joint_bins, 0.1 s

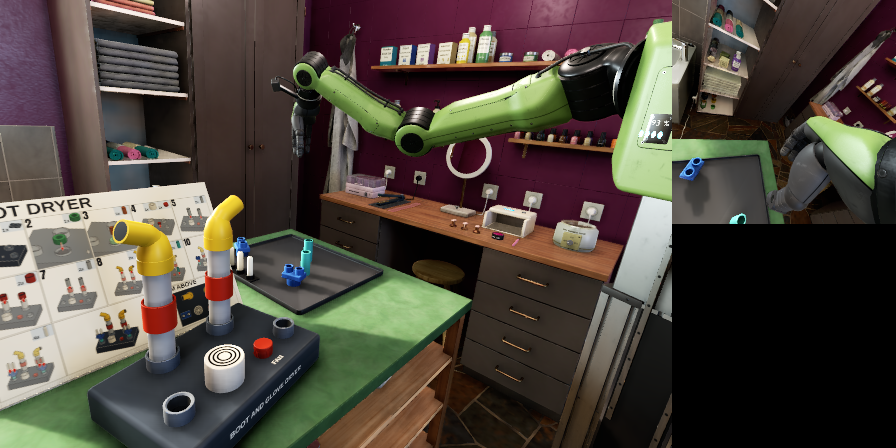R joints 49 53 63 -106 61, 465 -667 320, -1 1 -100, -19 -98 -1, 54, tips 15 12 124, 21 81 126, 4 81 126, -12 81 122. Torso joints 807. Base. Camera 735 312 431, -36 -89 -30, -93 35 7

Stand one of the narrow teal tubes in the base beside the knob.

128 128 128 128 128 144 128 128 128 128 128 128 128 128 128 128 128 128 128 128 128 124
